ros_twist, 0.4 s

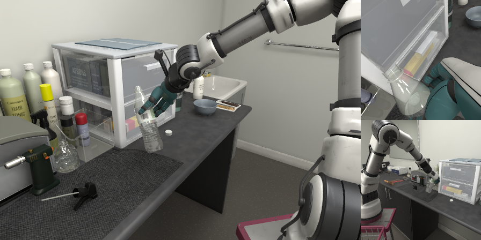R 567 -593 178, 72 -1 -70, -37 -85 -37, 48, tips 14 16 124, 20 79 125, 4 80 125, -12 77 122. Camera 618 111 479, -21 -88 -43, -98 22 4

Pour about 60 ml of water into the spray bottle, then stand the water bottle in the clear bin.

twist: {linear: {x: 0.196, y: 0.140, z: -0.003}, angular: {x: 0.47, y: 0.12, z: 0.46}}
gripper: {position: 0.034}
thumb: {thumb_x: 0.000, thumb_y: 0.000, thumb_z: 0.000}
index: {index_x: 0.000, index_y: 0.000, index_z: 0.000}
middle: {middle_x: 0.000, middle_y: 0.000, middle_z: 0.000}
ring: {ring_x: 0.000, ring_y: 0.000, ring_z: 0.000}
